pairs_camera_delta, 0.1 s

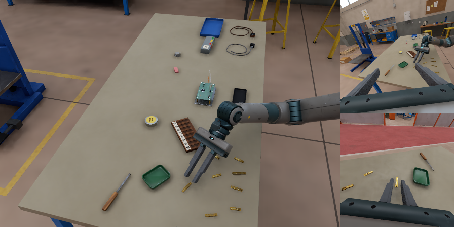R 76 220 980, -51 86 4, -72 -45 52, 26. L -55 271 605, -11 -36 93, 99 -8 9, 128. Camera 872, -4 -73 -68

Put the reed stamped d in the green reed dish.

R: position x=-1 y=+2 z=+1 | L: position x=+0 y=+0 z=+0 rotation rx=+0.0 ry=-0.1 rz=+0.1
